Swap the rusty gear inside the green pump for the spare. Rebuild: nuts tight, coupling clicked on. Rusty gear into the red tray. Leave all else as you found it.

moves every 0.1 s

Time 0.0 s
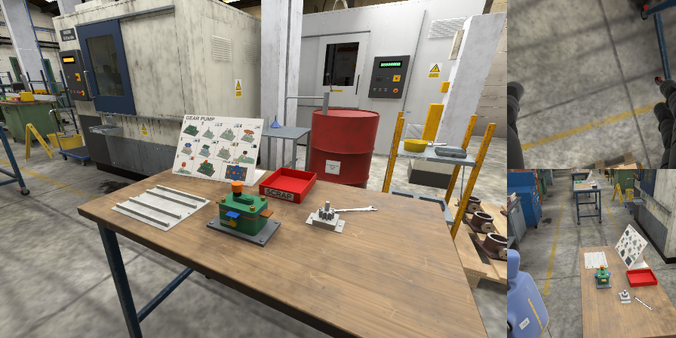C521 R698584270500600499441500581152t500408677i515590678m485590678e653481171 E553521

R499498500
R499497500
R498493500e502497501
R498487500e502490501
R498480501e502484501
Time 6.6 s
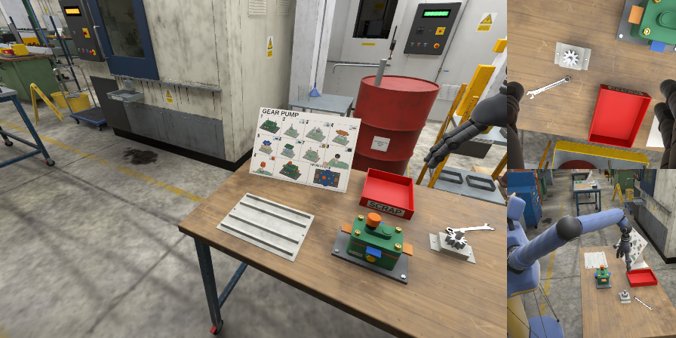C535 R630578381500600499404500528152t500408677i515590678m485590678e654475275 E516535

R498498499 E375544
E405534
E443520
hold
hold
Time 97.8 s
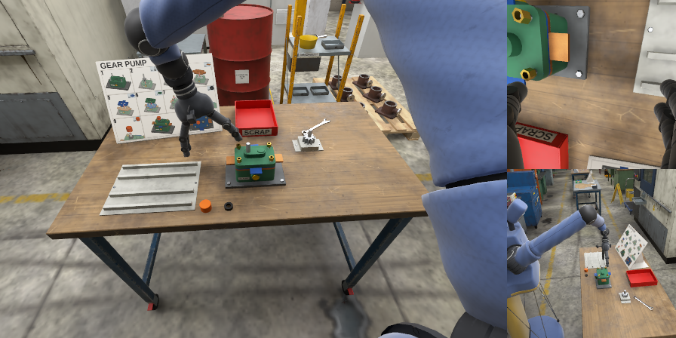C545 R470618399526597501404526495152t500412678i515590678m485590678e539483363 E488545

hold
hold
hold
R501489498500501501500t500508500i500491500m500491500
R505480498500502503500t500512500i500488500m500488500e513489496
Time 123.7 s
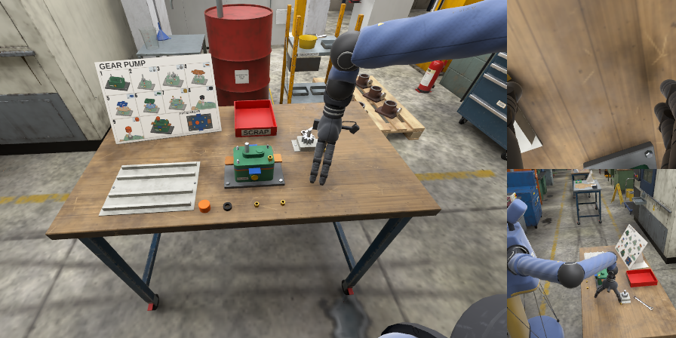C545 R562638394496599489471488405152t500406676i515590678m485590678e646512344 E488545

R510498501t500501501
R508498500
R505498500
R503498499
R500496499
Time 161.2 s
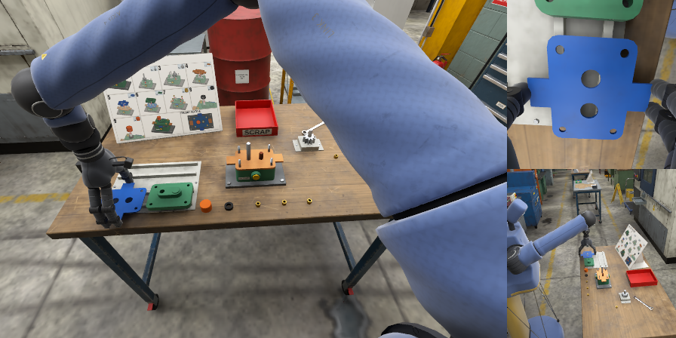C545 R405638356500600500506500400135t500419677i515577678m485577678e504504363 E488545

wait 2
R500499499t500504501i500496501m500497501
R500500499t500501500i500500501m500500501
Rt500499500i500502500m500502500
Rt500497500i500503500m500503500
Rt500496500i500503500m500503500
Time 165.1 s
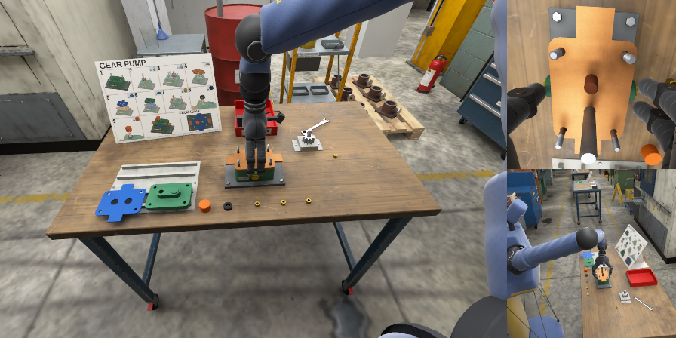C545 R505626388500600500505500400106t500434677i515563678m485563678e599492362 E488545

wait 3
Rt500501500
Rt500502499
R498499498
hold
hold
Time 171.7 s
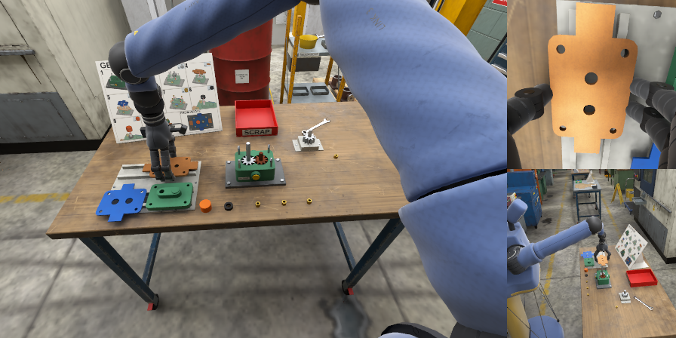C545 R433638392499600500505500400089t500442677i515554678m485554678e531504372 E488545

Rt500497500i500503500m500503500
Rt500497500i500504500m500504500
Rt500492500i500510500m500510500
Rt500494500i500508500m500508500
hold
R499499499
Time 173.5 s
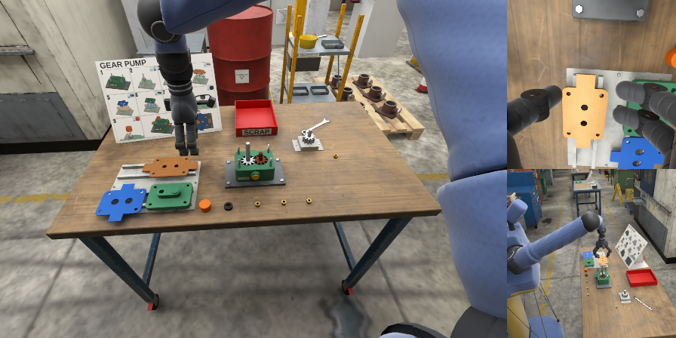C545 R457614391498600501505501400058t500455673i515535664m485535664e560486366 E488545

R564485496t500511488i500491498m500491498e559490490
R564489496i500494499m500494499e558494489
R565491496t500505498i500495500m500495500e558497487
R565494496t500504500m500496500e557499486
R560501496499500498500t500506501e551504488
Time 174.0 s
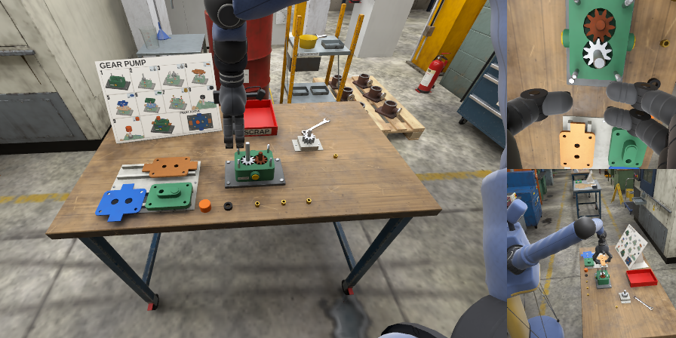C545 R493608389499600500506501400032t500469658i515524660m485524660e592481359 E488545

R545513497t500504499i500499499m500499499e536511495
R527526498t500509496i500494497m500494497e519517503
R512532499t500500499i500499500m500499500e506520509
R503530500t500505498i500495498m500495498e500518510
R500525499t500499502i500503501m500503501e498516509
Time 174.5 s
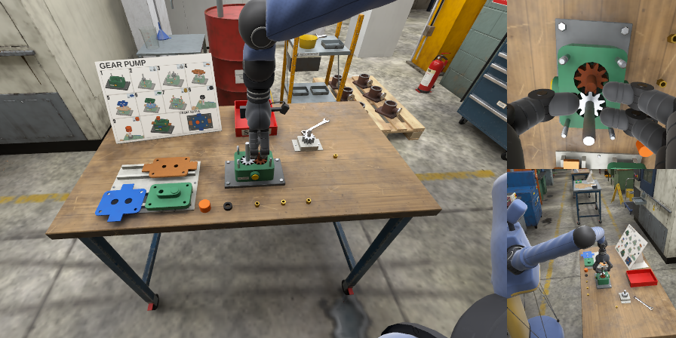C545 R507620388500600499506499400022t500476657i515520659m485520659e602489360 E488545

R499518498t500500502i500502501e498512507
R499509498m500503502
hold
hold
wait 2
R500499499t500505500i500496500m500495500
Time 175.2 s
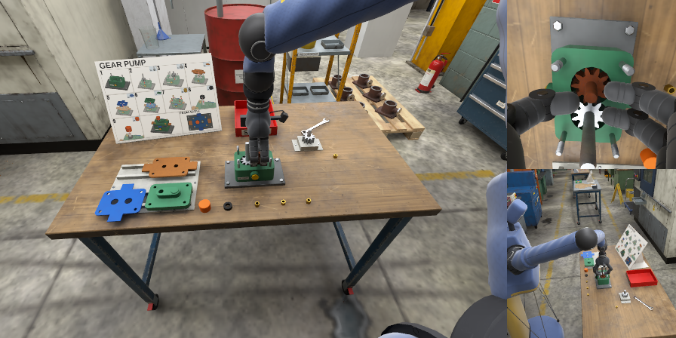C545 R507625388500600500506500400024t500476659i515522660m485523660e601491362 E488545

R501499499t500506500i500495500
Rm500495500
Rt500504500i500495500m500495500
R499498499i500495500m500495500
Rt500503500i500495500m500495500
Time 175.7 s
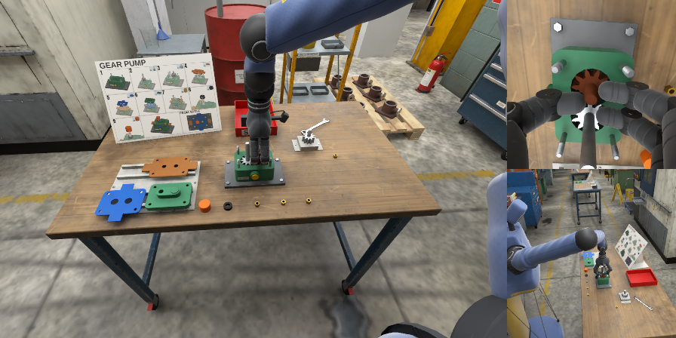C545 R508625388500600500506500400011t500482659i515516660m485516660e601491361 E488545

Rt500499500i500495500m500495500
Ri500501500m500495500
Ri500501500m500495500
Rt500503499i500498499m500499499
Rt500507497i500494498m500498498
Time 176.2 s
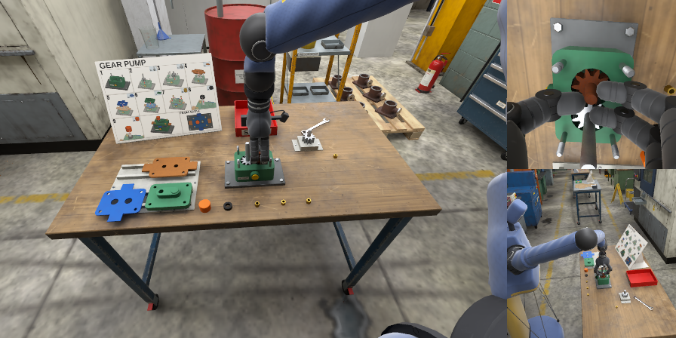C545 R508625388500600500506500400007t500482659i515514660m485509660e601491361 E488545

Ri500493497m500498497
Rt500506497m500497498
hold
Ri500493497
hold
R499497499
R499489499
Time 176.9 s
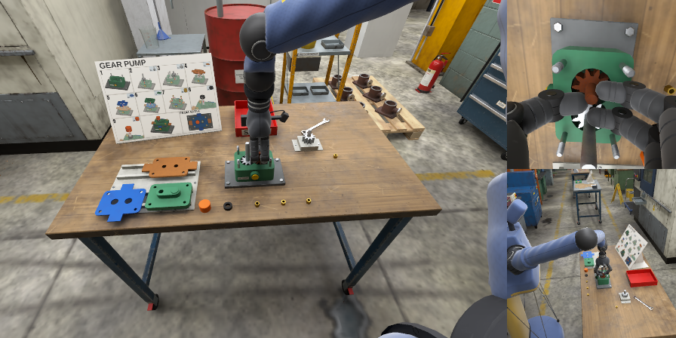C545 R508625388500600499506499400002t500485658i515514661m485506658e601491361 E488545

R499479499
R499471499t500507497i500491496m500498500
R499469501t500508496i500490495m500497499
R498471517t500509495i500488494m500497499e498488494
R497475535t500509494i500487493m500497498e491490498
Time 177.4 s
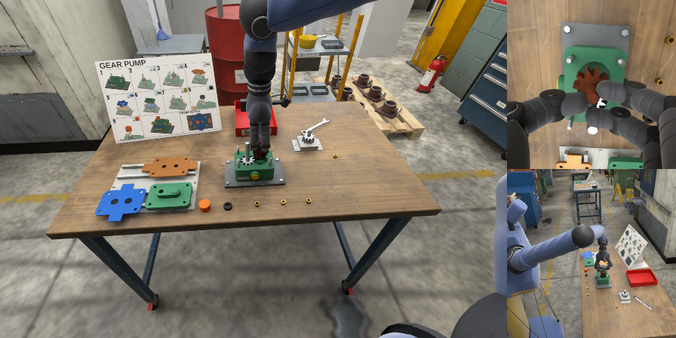C545 R507613391500600500506500400001t500486659i515514661m485504657e603485358 E488545

R496483552t500510493i500486492m500497498e484496504
R496490561t500511493i500485492m500497498e478502509
R496495564t500512493i500484492m500497499e474507512
R496497564e471510514
R496499564e467513516
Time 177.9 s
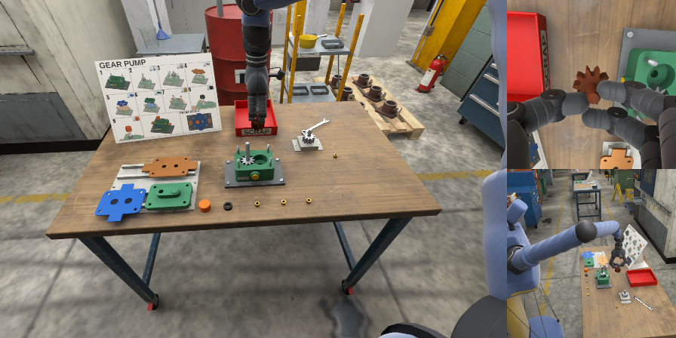C545 R506608422500600498505498400000t500486659i515515662m485501656e591486362 E488545

R496500565502500500500t500512493i500482491m500497500e469524520
R497504565e466530521
R497507565e458528519
R496509561e451525517
R495512555
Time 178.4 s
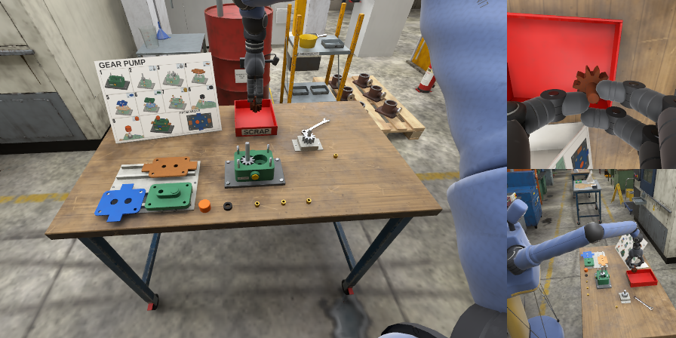C545 R505611456499600498505498400000t500486660i515514663m485500657e570497371 E488545

R497522540
R498531523
R500533509e493532511
R500529501e501531510
R500522498e502526508
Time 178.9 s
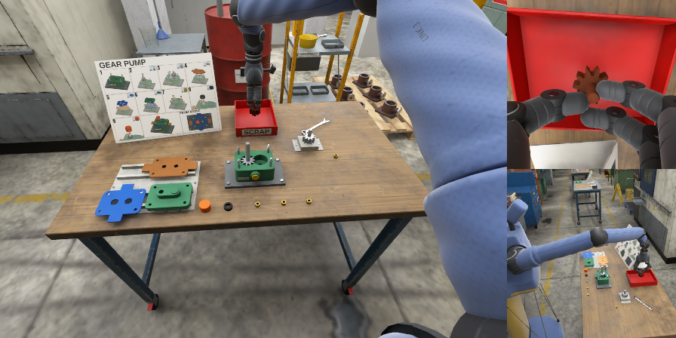C545 R505625468500600499505499400000t500486660i515514663m485500657e562511376 E488545

R499516498e498518505
R498507498
Ri500482489m500498498
hold
hold
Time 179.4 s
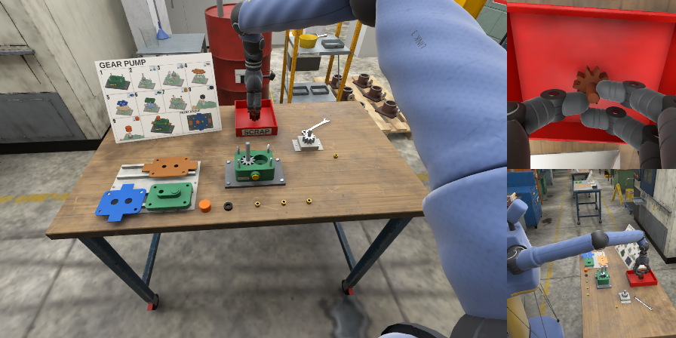C545 R504631468500600500506500400000t500486660i515514663m485500656e563514377 E488545

hold
hold
hold
R500497499
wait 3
R499499498t500506497i500490495m500499500
Rt500500499i500499500m500499500
R500499498t500498500i500501500m500502500
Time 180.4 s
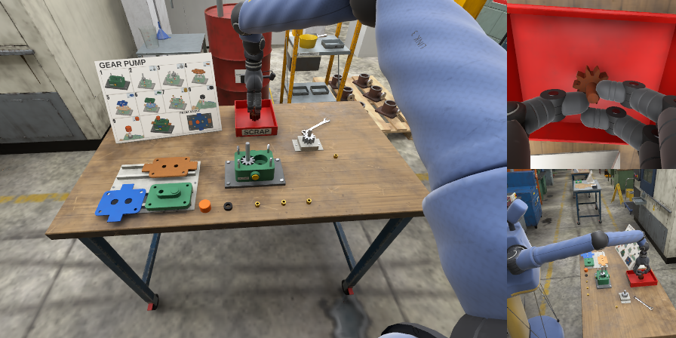C545 R505631468500600500505500400000t500486660i515514663m485500657e563514377 E488545

Rt500497500i500503500m500503500
Rt500496500i500504500m500505500
Rt500493500i500508499m500513502
Rt500487500i500512498m500521502
R498493498t500496499i500504498m500514502
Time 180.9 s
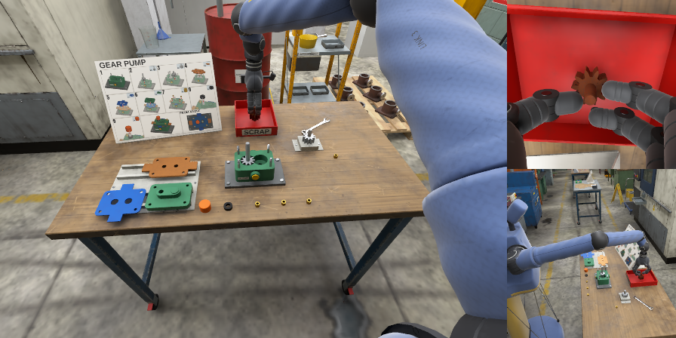C545 R505631468500600500505500400017t500477660i515522662m485512658e563515377 E488545

R498483498t500498499i500501499m500510502
R504474493500501500500t500502499i500498499
R515470485500503500500m500503501
R529472474500505500500
R541480465500506500500
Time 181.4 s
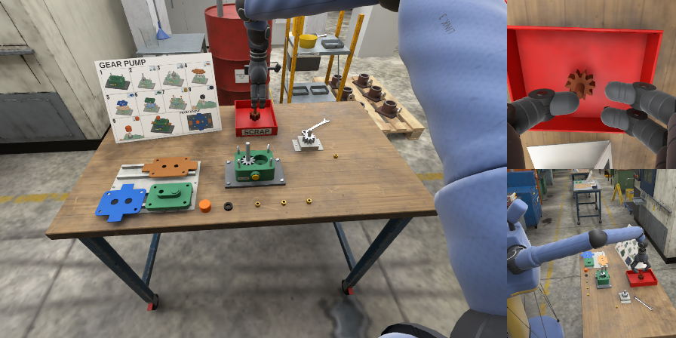C545 R511620463500600500502500400024t500476659i515523660m485522660e573506374 E488545

R548487460499506500500
R550492458499506500500e561490483
R548495458499506500500
R547497458499506500500
R545499461498505499500
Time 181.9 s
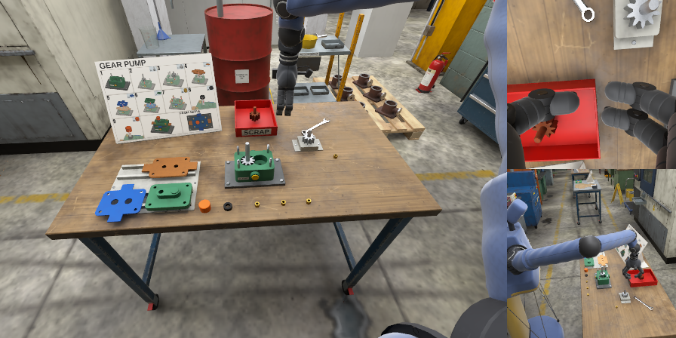C545 R535616442499600501491501400024t500476659i515523660m485522660e607501363 E488545

R542502464498505499500
R536504469499505500500e539504482
R531507473499504500500
R523509479499503500500
R512513487499502500500
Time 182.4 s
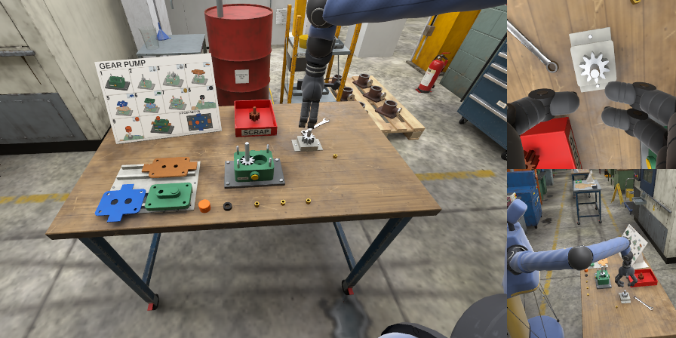C545 R552619427499600501484501401024t500476659i515523660m485522660e628503354 E488545

R505512494499502499500
R501506498
hold
hold
hold
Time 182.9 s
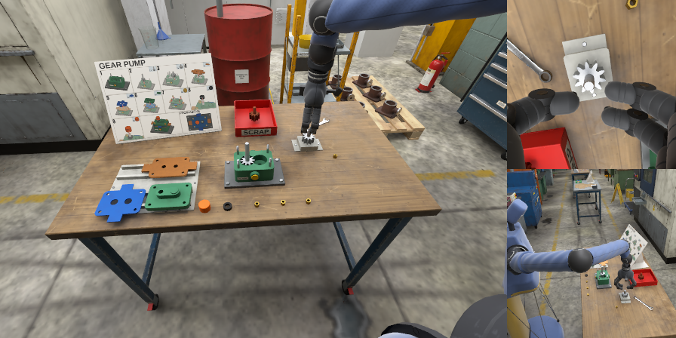C545 R554623426500600500482500402024t500476659i515523660m485522660e629504354 E488545

hold
R501503501
R502508502
R501511501
R500511499
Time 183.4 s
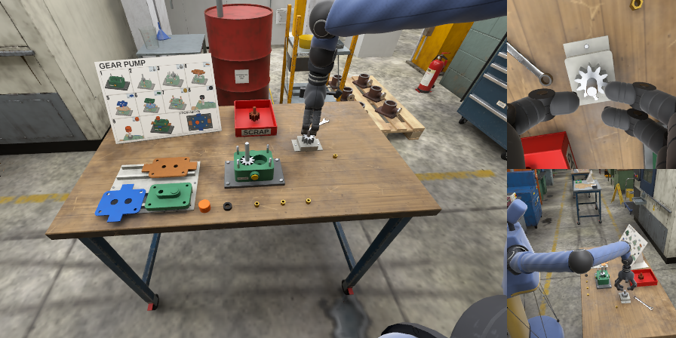C545 R555626427500600500482500402024t500476659i515523660m485522660e628506355 E488545

R499509498
R499507498
R499504499
R499502499
R499501499
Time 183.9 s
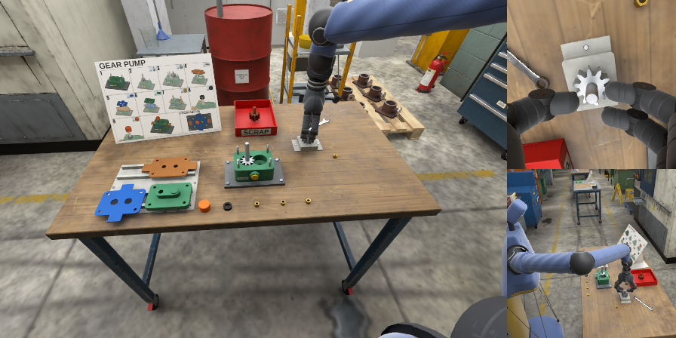C545 R555630427500600500482500402024t500476659i515523660m485522660e628508355 E488545

hold
hold
hold
Rt500505500i500495500m500495500
hold
Rt500505500i500495500
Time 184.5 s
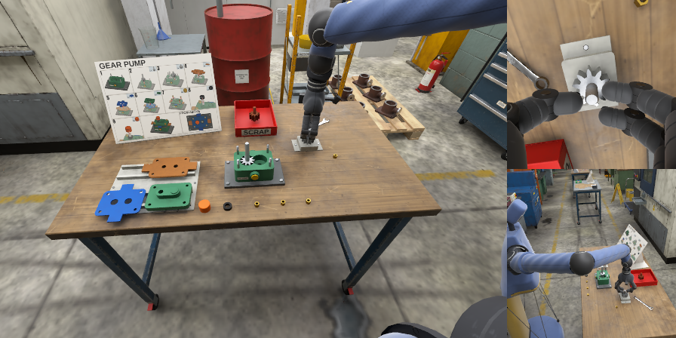C545 R555631427500600500482500402018t500479659i515520660m485519660e629509355 E488545

Rt500503500i500495500m500495500
Rt500503500i500495500m500496500
Rt500503500i500495500m500495500
Rt500504500i500495500m500495500
Rt500504500i500499500
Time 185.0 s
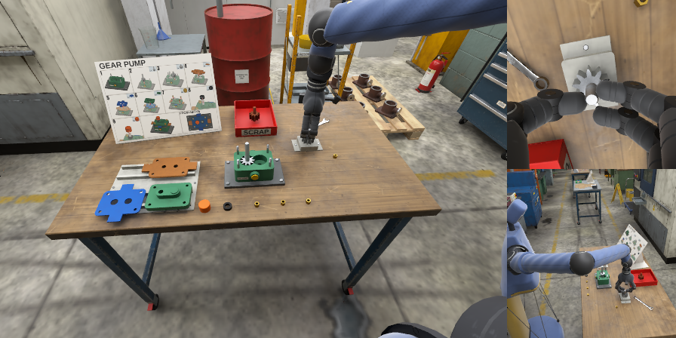C545 R555631427500600500482500402007t500484659i515514661m485513660e629509355 E488545

Rt500499499i500500499m500495500
Rm500495500
Rt500504497i500495498m500498499
Rt500510495i500491496m500496496
Rt500508496i500492497m500498497
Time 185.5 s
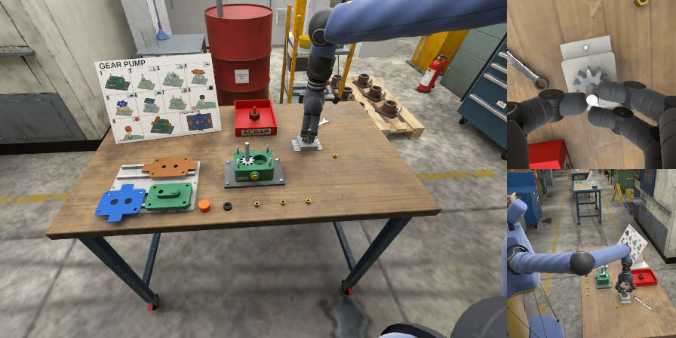C545 R555631427500600500482500402002t500485658i515514660m485506658e629509355 E488545

Rt500506497i500493497m500499499
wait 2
R499490498t500506497i500492496
R499480498m500499500e501492496
R497468497501499500500t500507497i500490496e500485494
R493459493500498500500t500508496i500489495m500498499e499482493
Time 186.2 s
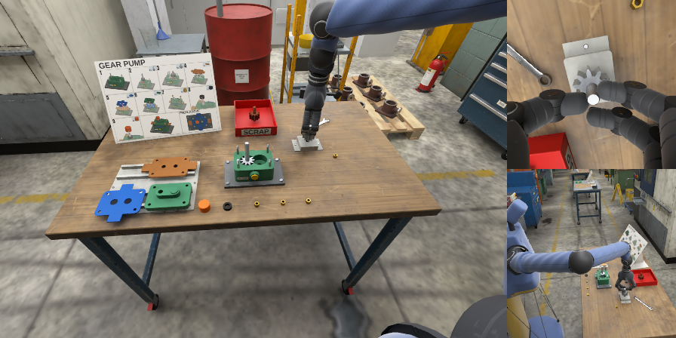C545 R554624426500600500482500402002t500486658i515514661m485506657e629505353 E488545

R481455484500496500500t500509495i500488494m500497499e495479494
R470455475500495500500t500510493i500487492m500497498e490478496
R460462467499493499500t500511493i500486492m500497498e485479499
R455471463499492499500e482483502
R452482461499492499500t500512493i500484492m500497500e479486505
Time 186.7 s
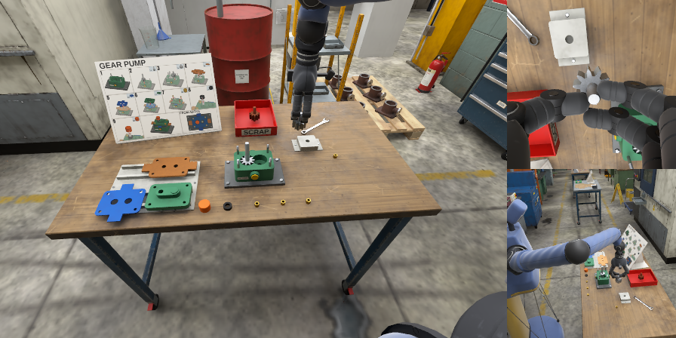C545 R541606416500600500491500400000t500486659i515515662m485502655e624493351 E488545

R451488459499492500500m500498500e478489507
R450494459499492500500e476492509
R451498460499493500500t500513492i500483490m500498499e474495511
R456506463499493500500e474499512
R461512468499493500500e476503513
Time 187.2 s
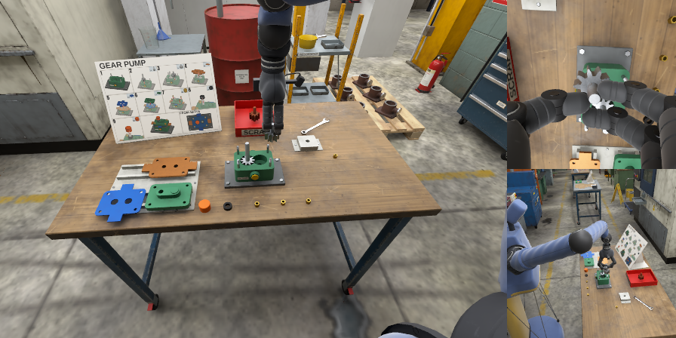C545 R515603394501600500506500400000t500487659i515515662m485501656e611488356 E488545

R474521478499495500500e483511513
R485526487499497501500e490516512
R494525495
R498520497
R499510498
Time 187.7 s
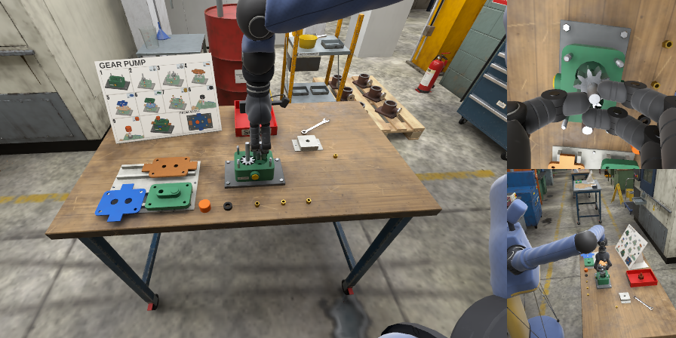C545 R507615388501600499511499401000t500487659i515515662m485501656e605494361 E488545

hold
hold
hold
hold
R499499501498501499500
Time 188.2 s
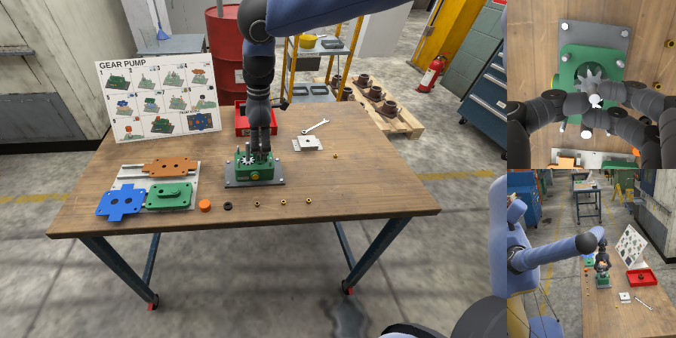C545 R507616388501600499511499401000t500487659i515515662m485501656e605494361 E488545

R499500502497502498500
R499501501
R499501500499501500500
R500502499
R500503499
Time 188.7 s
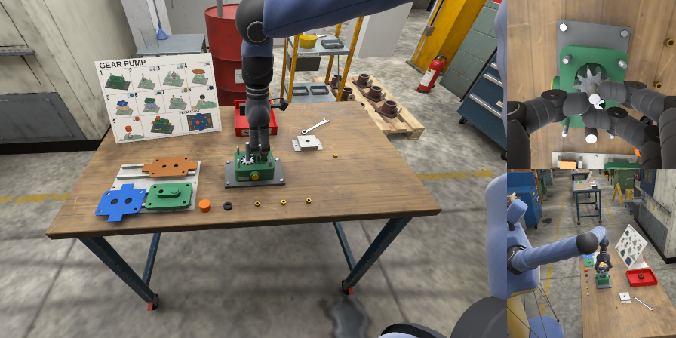C545 R507618389502600496509496400000t500487659i515515662m485501656e604496362 E488545

R499504498
R499503498
R499503499
R499503499t500512493i500482490m500498499
R499504499
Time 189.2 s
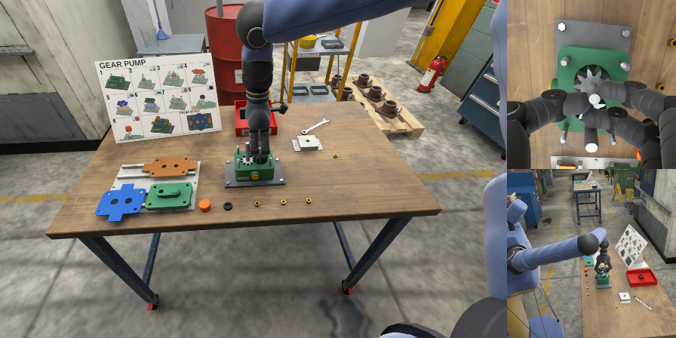C545 R507620389502600496509496400000t500487659i515515662m485501656e604497363 E488545

R499503499
R499503499
R499503499
R499504498
R499503498
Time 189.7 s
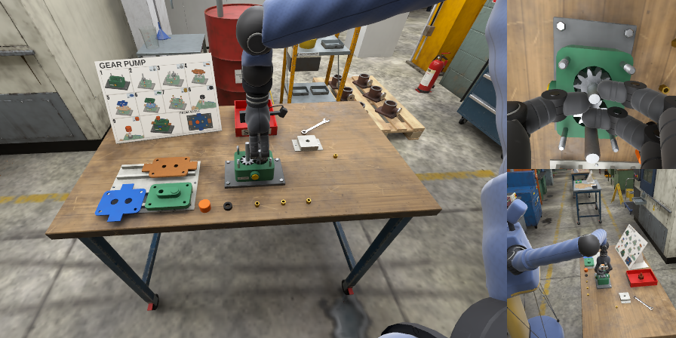C545 R507623389502600496509496400000t500487659i515515662m485501656e603499364 E488545

R499503499
R500503499
hold
R499498499
hold
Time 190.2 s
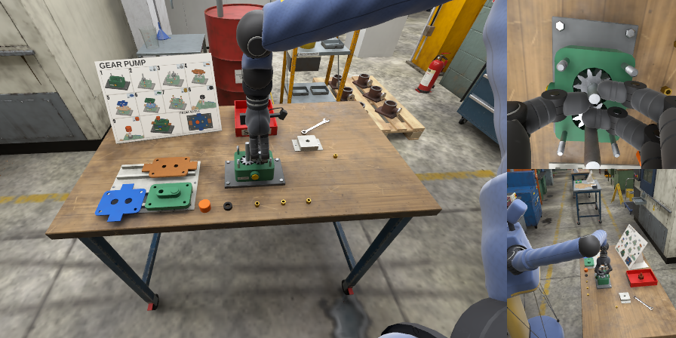C545 R507625389502600496509496400000t500487659i515515662m485501656e603500365 E488545

Ri500481489
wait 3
Rt500511493i500482489
Rt500505497i500491495m500499499
R499498498t500499500i500499500m500501500
Rt500498500i500502500m500502500
Rt500497500i500503500m500503500
R499498499t500496500i500504500m500504501
Rt500492499i500508499m500515502
